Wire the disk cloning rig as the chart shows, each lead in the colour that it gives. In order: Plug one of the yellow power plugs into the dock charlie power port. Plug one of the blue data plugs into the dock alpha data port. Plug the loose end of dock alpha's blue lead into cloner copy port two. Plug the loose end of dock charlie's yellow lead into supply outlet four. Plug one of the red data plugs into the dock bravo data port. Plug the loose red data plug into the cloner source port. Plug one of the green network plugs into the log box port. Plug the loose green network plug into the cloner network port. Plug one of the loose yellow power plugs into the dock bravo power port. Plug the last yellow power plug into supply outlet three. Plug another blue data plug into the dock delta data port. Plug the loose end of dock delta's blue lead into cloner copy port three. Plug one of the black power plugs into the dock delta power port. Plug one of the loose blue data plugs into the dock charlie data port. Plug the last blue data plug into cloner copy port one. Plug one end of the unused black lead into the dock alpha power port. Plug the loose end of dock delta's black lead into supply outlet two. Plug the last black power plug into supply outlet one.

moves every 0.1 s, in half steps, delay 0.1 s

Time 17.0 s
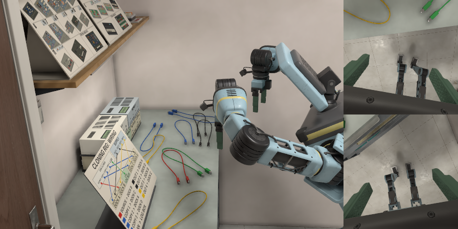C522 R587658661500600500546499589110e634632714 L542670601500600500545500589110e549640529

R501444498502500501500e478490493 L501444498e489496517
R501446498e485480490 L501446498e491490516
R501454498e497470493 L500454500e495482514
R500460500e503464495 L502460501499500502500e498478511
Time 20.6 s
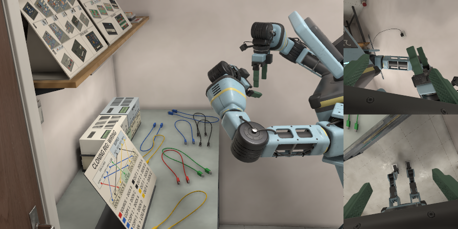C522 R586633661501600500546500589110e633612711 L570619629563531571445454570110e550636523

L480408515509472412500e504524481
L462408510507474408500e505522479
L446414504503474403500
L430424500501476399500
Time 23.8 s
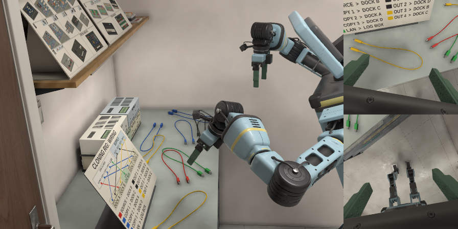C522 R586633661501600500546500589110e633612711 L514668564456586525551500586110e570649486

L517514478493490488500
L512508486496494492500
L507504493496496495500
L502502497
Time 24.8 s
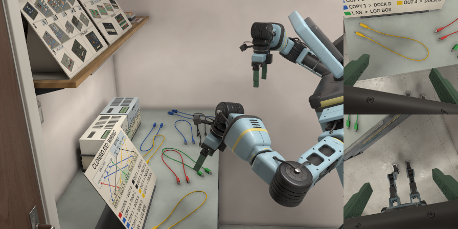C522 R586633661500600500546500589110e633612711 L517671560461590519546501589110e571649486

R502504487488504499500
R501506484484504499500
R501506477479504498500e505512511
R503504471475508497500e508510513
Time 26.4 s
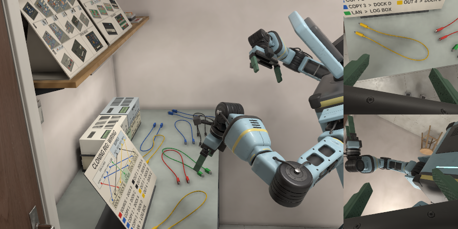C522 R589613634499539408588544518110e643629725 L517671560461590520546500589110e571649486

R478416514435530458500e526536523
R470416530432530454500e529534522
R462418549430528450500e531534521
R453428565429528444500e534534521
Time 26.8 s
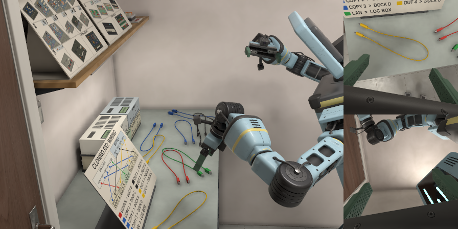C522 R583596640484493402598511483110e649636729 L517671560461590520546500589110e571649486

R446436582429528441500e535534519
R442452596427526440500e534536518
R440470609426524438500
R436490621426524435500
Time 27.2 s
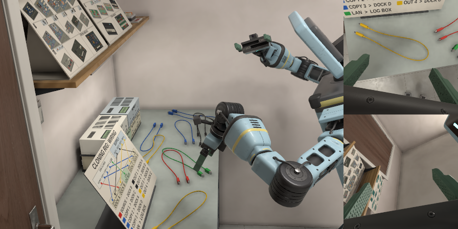C522 R571585660454459421585455474110e656643733 L517671560461590519546500589110e571649486

R440508626426524438500
R442536627428524436500
R448556629428524436500
R459574624428524436500
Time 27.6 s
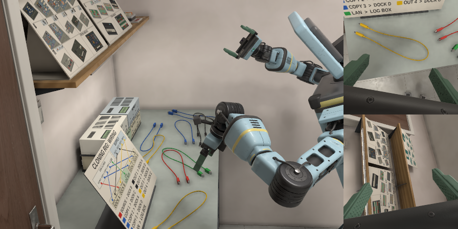C522 R558590687422455456550413500110e665649736 L517671561461590520546500589110e571649486

R467592618428524436500e540522508
R481606608431524438500e542520507
R495618599433524439500e540516505
R511620587434524440500e540510505
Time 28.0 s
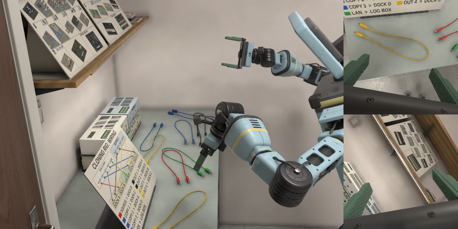C522 R554612710402483489511410543110e674653738 L517671561461590520546500589110e571649486

R523620576437526443500
R537610566441528448500
R547604559443530452500
R556594553447534454500
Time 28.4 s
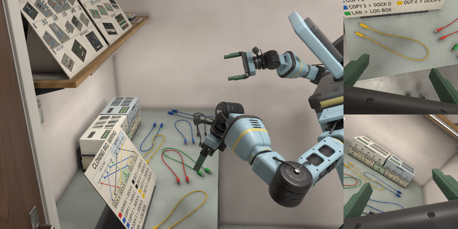C522 R561636725403522507493439579110e683654739 L517671560461590520546500589110e571649486

R564586544450534456500
R571576539455534460500
R572566533460536463500
R573558528465536466500
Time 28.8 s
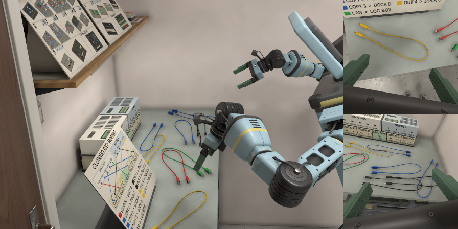C522 R575653734417553517502471596110e690652739 L517671561461590520546500589110e571649486

R573552521468534469500e523498499
R572546515470532470500
R570540514473530472500
R566534509479528474500
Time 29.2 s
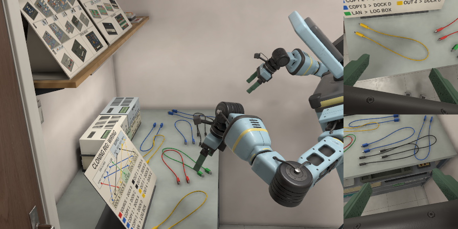C522 R591663738436574520521491597110e696651739 L517671561461590520546500589110e571649486

R562528506483526476500
R555522504485524480500
R548518504488520482500
R542514502490516483500
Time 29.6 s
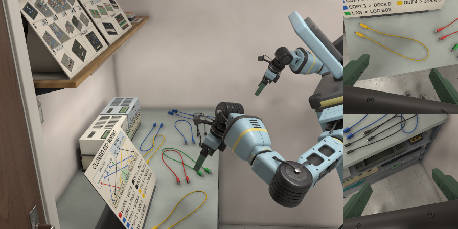C522 R603669739452585521537498593110e700649739 L517671560461590520546500589110e571649486

R535512502492514487500
R528508502494512491500
R520506499496508492500
R510502500496504495500
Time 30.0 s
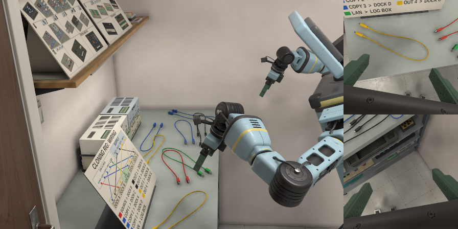C522 R609671739461590520545500589110e701649738 L517671560461590520546501589110e571649486

hold
R500500500
hold
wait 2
B502499505
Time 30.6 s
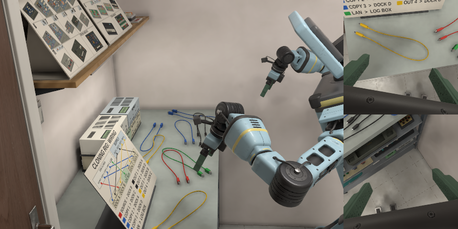C522 R609671739461590520546500589110e701649738 L517671560461590520546501589110e571649486

B505496514
B509493525
B512491535
B516488545
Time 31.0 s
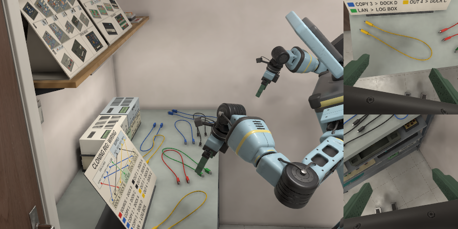C522 R598671738460590517540500592110e690649744 L518671554460590517540501592110e576649483

B520486554
B523484562
B525483569
B526482574
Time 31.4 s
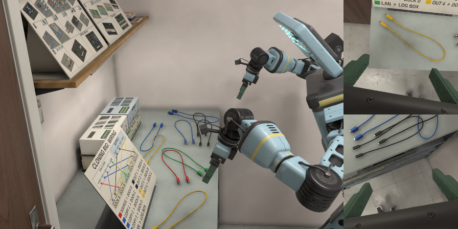C522 R567671733458590509522500597110e657649755 L521671537457590509523501597110e592649478

B528481578
B529480580
B529480580
B529481579
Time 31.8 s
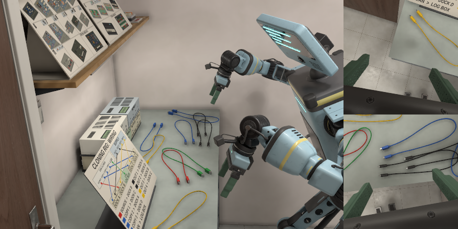C522 R530671717457590499499500600110e612649760 L531671516456590499499501600110e614649475

B528481578
B527482574
B525483568
B522485562
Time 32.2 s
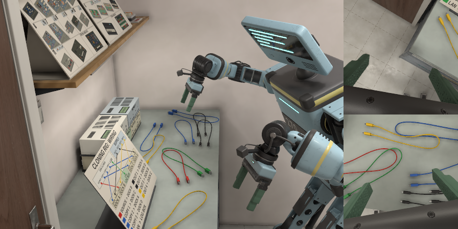C522 R502671698458590491479500598110e579649756 L543671501457590491479500598110e630649477

B519486555
B516488546
B513491535
B509494525
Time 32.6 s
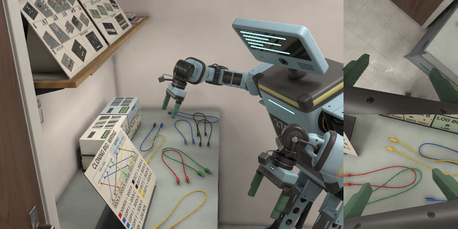C522 R483671679460590484464500593110e548649748 L554671491459590484464500593110e645649481

B505496515
hold
hold
hold
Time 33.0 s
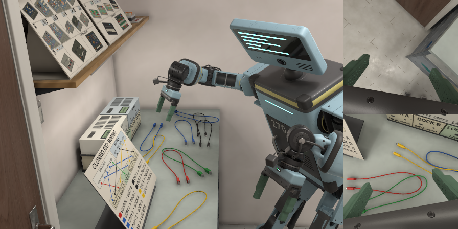C522 R480671674460590483461500592110e539649744 L557671489460590483461500592110e650649482

hold
hold
hold
Re496514495
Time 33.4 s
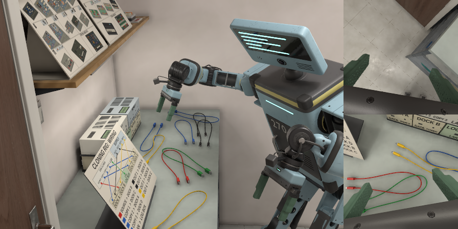C522 R480671674460590483461500592110e539649744 L557671489460590483461501592110e650649482

Re494526491
Re492532487
Re492534487
Re490536483
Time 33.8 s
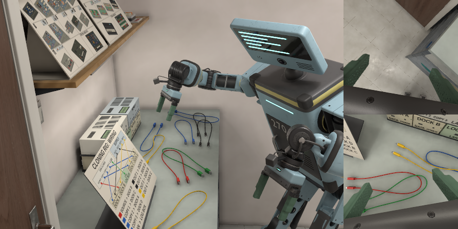C522 R480671674460590483461500592110e538655742 L557671489460590483461501592110e650649482

R501500498e489540480
Re489542478
Re488546472
R498500499e487548467
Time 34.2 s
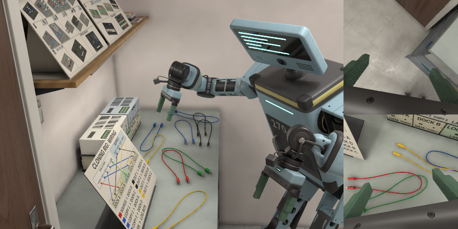C522 R480671674460590483461500592110e535664737 L557671489460590483461501592110e650649482

Re488542468
hold
hold
hold
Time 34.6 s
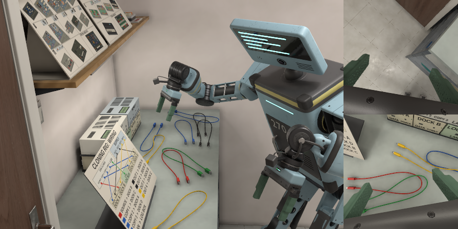C522 R479671674460590483461500592110e534669733 L557671489460590483461501592110e650649482

R489514502500488500490e508498510 L499500509501514496500
R474530502498474499474e514490522 L498502518498528492500
R462546503499464497500e515496517 L497502525498540489500
R453552502498456499476 L499502530497548486500
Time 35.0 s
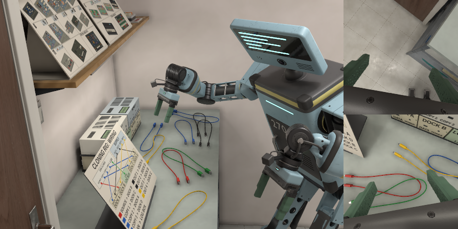C522 R475676674464590477447500585084e536668736 L557671492462592489478503598110e648649482

R451556501496452499500 L499502533499552487500
R450558502494452501482 L498506535501554488500
R450556502495454504500 L499502533501554491500
R450556499494454505483 L499500533500554493500
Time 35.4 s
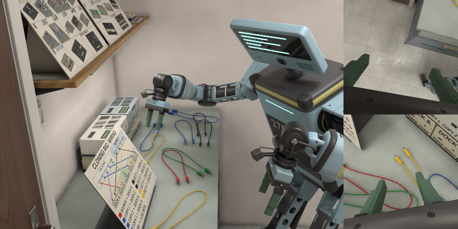C522 R464688675474589464421502561052e536672734 L557672499468595503518503598110e643650482

R451558498494456505500 L499500530502552494500
R453560494493458507490 L500502529503548495500
R459562489493464507500 L499502523504540498500
R467558485494472505500 L499500519503530499500
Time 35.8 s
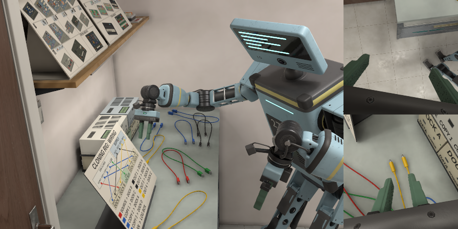C522 R454701674483586453406501535028e532676726 L557672505475596515551501586110e639652482

R478550483498484503500 L500500510500516500500
R488538482 L501500503500506500500
R498522489501500503500
R499508497
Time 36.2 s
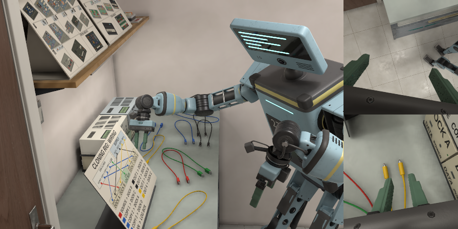C522 R451710671485586451404499528028e530679721 L557672506476596517558500582110e638652482

hold
hold
R497520491501500498497
R495538479
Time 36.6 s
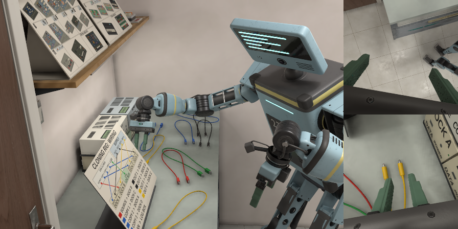C522 R450712671485586451404499528025e530680721 L557672507476596517558500582110e638652482

R492550473
R491548474502502501500
R495538479
R496524488 L500500500
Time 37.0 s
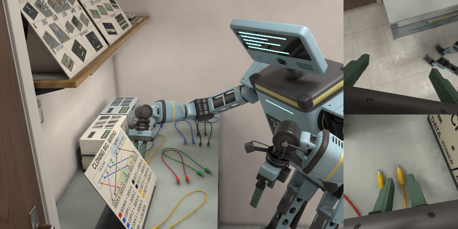C522 R449721665485586452404499529025e529683716 L557672506476596517557500582110e638652482

R497512493500500500497
hold
hold
R500502500500500500478
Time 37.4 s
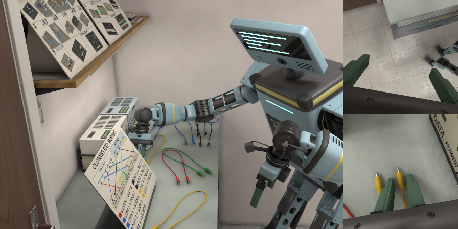C522 R448723665484586452404499529022e529684715 L557672507476596517557500582110e638652483

hold
hold
hold
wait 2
R503482499
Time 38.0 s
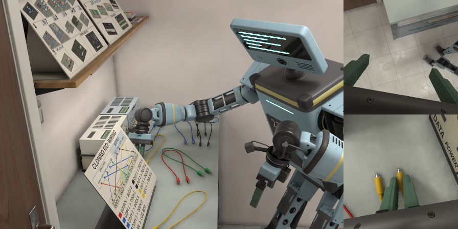C522 R448723665484586452404499529011e529684715 L557672506476596517557500582110e638652482

R502460501
R500436507500504500500
R501428516501508498500
R503432541503520495500
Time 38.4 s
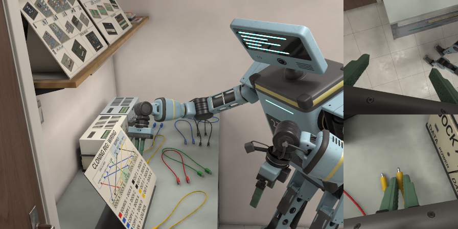C522 R449711666483586453405499532011e528680718 L557672506476596517557500582110e638652482

R507446568507532493500
R509464589507542493500
R509476596507546493500
R510486599508550496500
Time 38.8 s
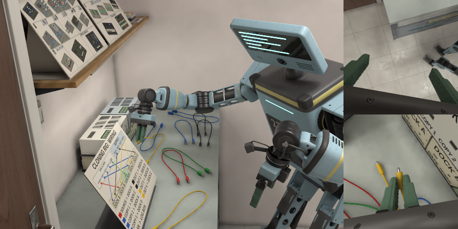C522 R450702683476589462418502557011e533675728 L557672507476596517557500582110e638652482

R510492602508550496500
R513496606507552497500
R513498606504552501500
R511500604503552502500e547462559
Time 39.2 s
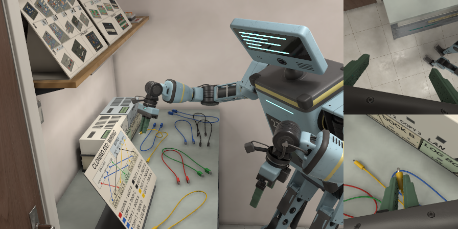C522 R453701705465591478445500584011e542671741 L557672506476596517557500582110e638652482

R511500604502552501500e548458554
R511500604501552503500e545454548
R509504601500552507500e545460540
R508508595499550509500e541496525
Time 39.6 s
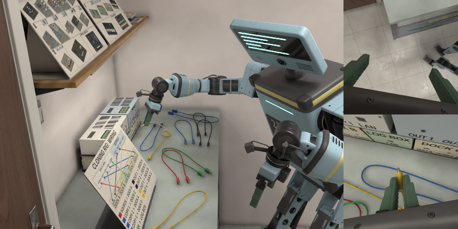C522 R455700727457590493481499598011e552661752 L557672506476595517557500582110e638652482

R507518589499546509500e535528512
R499538572499540509500e523536501
R488552550500532507500
R474550528499520504500
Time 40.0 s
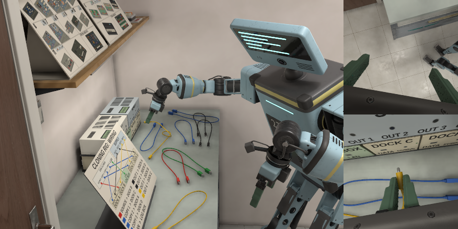C522 R455707743451587505510500599011e557667753 L557671507476596517557500582110e638652482

R465538512501510503500
R465522505
R472510502
R484502501
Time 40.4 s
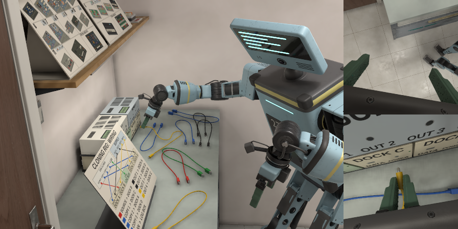C522 R448713745450586507515500599011e552671748 L557672506476596517557500582110e638652482

hold
hold
hold
R493498503501500503500
R485498507
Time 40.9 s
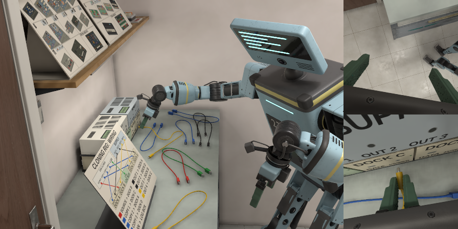C522 R447713745450586507515500599011e551671747 L557672506476596517557500582110e638652483

R483500508501498503500
R482500505
R479500503
R478500504
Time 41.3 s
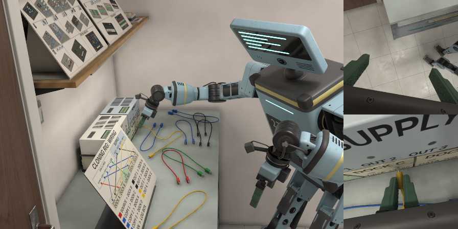C522 R444713746448585507514500599011e549672746 L557672506476596517557500582110e638652482

R476500503
R476500503
R481500504
hold
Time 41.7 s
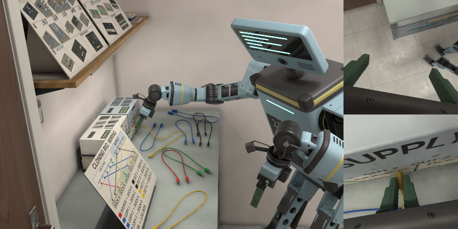C522 R442713747450586507514500599011e545673742 L557672506476595517558500582110e638652482

hold
R483500503
R492500502
R500500500
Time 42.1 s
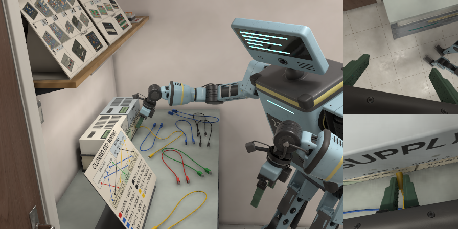C522 R442713747450586507514500599011e545673743 L557672506476595517557500582110e638652482

R506500499
hold
R507500497
hold
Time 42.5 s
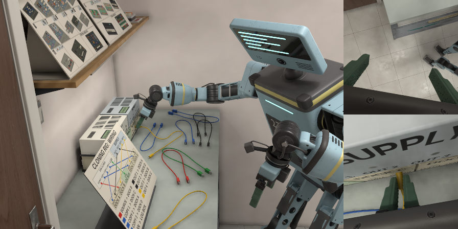C522 R442713747448585508514500599011e547673744 L556672507476596517557500582110e638652483

hold
hold
R496498499
R487498501
R487498501
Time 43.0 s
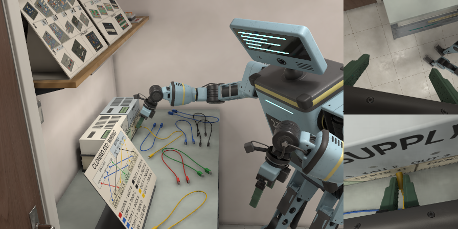C522 R442713747449586507514500599011e546673743 L557672506476596517557500582110e638652482

hold
R494500501
R497500501501500503518
R498500499
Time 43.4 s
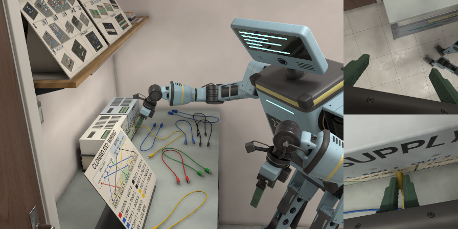C522 R442713747449586507514500599011e546673743 L557672507476596517557500582110e638652483

hold
hold
R503496502
R512480501
